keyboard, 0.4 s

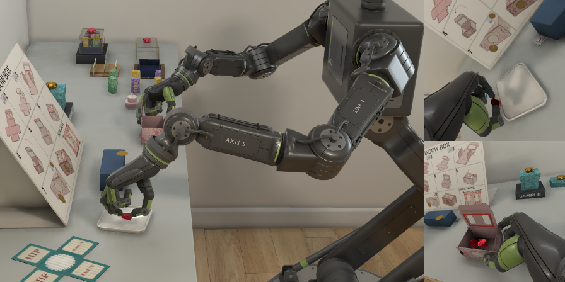R -124 718 1739, -1 64 -76, -100 -1 1, 31, tips 15 20 124, 15 88 125, 6 45 63, -10 43 56, -22 42 51. L -145 725 1233, 0 97 -24, 100 0 -3, 8, tips 18 -30 107, 18 -62 108, 7 -44 67, -10 -41 60, -22 -40 54. Base. Camera 1576, 1 41 91, 100 -4 0

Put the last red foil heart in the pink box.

R> x15 L> r1 w2 x3
